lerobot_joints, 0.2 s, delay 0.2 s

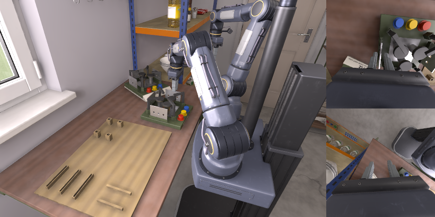R joints 46 -17 -5 101 -14 80 -85, 191 -484 1113, 0 0 -100, -58 82 0, 40. L joints -59 63 -1 62 -10 72 58, 353 -257 977, 0 0 -100, 9 100 0, 19. Torso joints 514. Base. Camera 112 713 1482, 26 -80 -54, -95 -31 2
{"right_j1.pos": 45.9, "right_j2.pos": -16.6, "right_j3.pos": -4.8, "right_j4.pos": 101.3, "right_j5.pos": -14.1, "right_j6.pos": 79.8, "right_j7.pos": -85.3, "right_grip.pos": 36, "left_j1.pos": -59.0, "left_j2.pos": 63.4, "left_j3.pos": -1.0, "left_j4.pos": 61.9, "left_j5.pos": -10.1, "left_j6.pos": 72.0, "left_j7.pos": 57.7, "left_grip.pos": 18, "t1.pos": 513.9, "forward.pos": 0.0, "left.pos": 0.0, "turn_left.pos": 0.0}

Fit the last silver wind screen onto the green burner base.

{"right_j1.pos": 45.9, "right_j2.pos": -16.7, "right_j3.pos": -4.8, "right_j4.pos": 101.3, "right_j5.pos": -14.1, "right_j6.pos": 79.8, "right_j7.pos": -85.3, "right_grip.pos": 36, "left_j1.pos": -59.4, "left_j2.pos": 53.1, "left_j3.pos": -1.0, "left_j4.pos": 66.4, "left_j5.pos": -9.8, "left_j6.pos": 77.7, "left_j7.pos": 57.0, "left_grip.pos": 54, "t1.pos": 513.9, "forward.pos": 0.1, "left.pos": 0.0, "turn_left.pos": 0.0}
